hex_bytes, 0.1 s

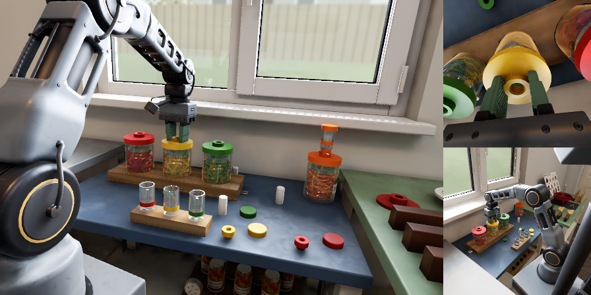R -121 190 777, 0 100 -1, -92 0 40, 32. Base. Camera 338, 1 27 96, 100 -5 0

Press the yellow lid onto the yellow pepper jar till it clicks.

8008008008008008008E4800800800
